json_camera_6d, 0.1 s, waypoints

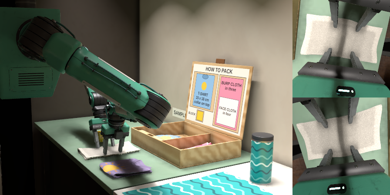R -143 226 1596, -14 92 38, 87 -7 48, 60. L -184 212 1677, 17 97 -17, -88 7 -47, 62. Base. Camera 493, 0 -99 -15
{"right": {"position": [-0.143, 0.226, 1.596], "rotation": [-0.469, -0.397, 0.789, 0.872, -0.067, 0.484], "gripper": 0.060}, "left": {"position": [-0.184, 0.212, 1.677], "rotation": [0.449, -0.228, -0.864, -0.878, 0.066, -0.474], "gripper": 0.062}, "base": [0.000, 0.000, 0.000]}

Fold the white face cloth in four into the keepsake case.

{"right": {"position": [-0.143, 0.228, 1.596], "rotation": [-0.477, -0.395, 0.785, 0.868, -0.071, 0.491], "gripper": 0.060}, "left": {"position": [-0.185, 0.215, 1.677], "rotation": [0.456, -0.227, -0.861, -0.875, 0.064, -0.480], "gripper": 0.062}, "base": [0.000, 0.000, 0.000]}
